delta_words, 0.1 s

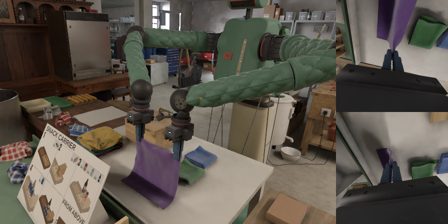R -111 437 861, -5 100 -6, 67 8 74, 6. L 44 437 721, -5 100 -6, 67 8 74, 6. Camera 616, 1 35 94, 100 -2 0

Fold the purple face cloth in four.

R right 13 down 22 away 15 tipaway 1 tipright 1 open 1 L right 14 down 22 away 15 tipaway 1 tipright 1 open 1
